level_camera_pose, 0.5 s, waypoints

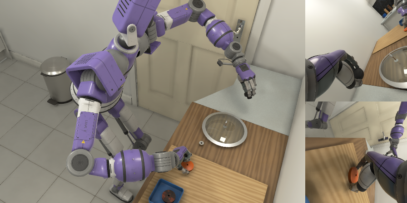R 145 1076 651, 57 82 -9, 15 0 99, 32, tips 14 15 124, 14 80 125, 6 44 74, -10 40 66. L 454 949 967, 33 84 -43, -12 49 86, 34, tips 15 -22 124, 23 -70 125, 6 -70 125, -10 -43 55. Base. Camera 1098, 0 72 69, 100 0 0
R536769413557582491515500599032t500500500i500500500m500500500r500500500 L614737492533584457488549586034t500500500i500500500m500500500r500500500 B500500500

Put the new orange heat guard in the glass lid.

R539760415556582491515500599015t502516498i502484498m500500495r500500495 L614737492533584457488549586019t501482495i499509498m501508498
